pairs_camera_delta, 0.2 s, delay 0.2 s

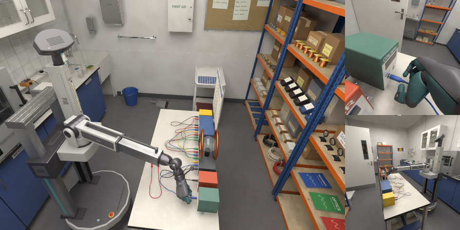R 113 506 1210, 47 75 47, -12 58 -80, 6, tips 16 29 104, 18 66 105, 6 34 80, -8 29 73, -18 31 65. Base. Camera 1152, 1 -81 -59

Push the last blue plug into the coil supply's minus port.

position x=+0 y=+0 z=+0 rotation rx=+0.0 ry=+0.0 rz=+0.0 grip=-5 thumb thumb_x=+2 thumb_y=+5 thumb_z=+0 index index_x=+1 index_y=-5 index_z=+0 middle middle_x=+0 middle_y=+3 middle_z=+7 ring ring_x=+0 ring_y=+2 ring_z=+5 little little_x=+0 little_y=+1 little_z=+5 | base forward=+0 left=+0 turn_left=+0.0
